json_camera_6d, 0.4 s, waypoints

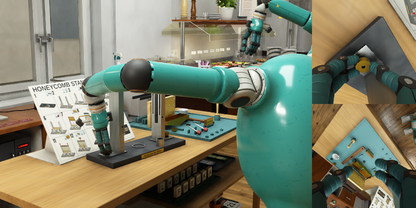R 422 -250 1868, -29 91 29, 27 36 -89, 38, tips 0 -28 145, 12 27 147, -12 27 147. L -175 157 1429, 16 92 35, -8 -34 94, 16, tips 0 17 145, 12 -16 146, -12 -14 145. Base. Camera 480, 0 -98 -19
{"right": {"position": [0.422, -0.250, 1.868], "rotation": [0.920, 0.180, 0.347, 0.266, 0.363, -0.893], "gripper": 0.038, "thumb": [0.000, -0.028, 0.145], "index": [0.012, 0.027, 0.147], "middle": [-0.012, 0.027, 0.147]}, "left": {"position": [-0.175, 0.157, 1.429], "rotation": [-0.984, 0.178, -0.021, -0.081, -0.338, 0.938], "gripper": 0.016, "thumb": [0.000, 0.017, 0.145], "index": [0.012, -0.016, 0.146], "middle": [-0.012, -0.014, 0.145]}, "base": [0.000, 0.000, 0.000]}

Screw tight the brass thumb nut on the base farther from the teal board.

{"right": {"position": [0.421, -0.250, 1.868], "rotation": [0.920, 0.179, 0.347, 0.266, 0.363, -0.893], "gripper": 0.038, "thumb": [0.000, -0.028, 0.145], "index": [0.012, 0.027, 0.147], "middle": [-0.012, 0.028, 0.147]}, "left": {"position": [-0.178, 0.158, 1.430], "rotation": [-0.986, 0.168, -0.007, -0.066, -0.346, 0.936], "gripper": 0.016, "thumb": [0.000, 0.019, 0.145], "index": [0.012, -0.018, 0.146], "middle": [-0.012, -0.016, 0.145]}, "base": [0.000, 0.000, 0.000]}
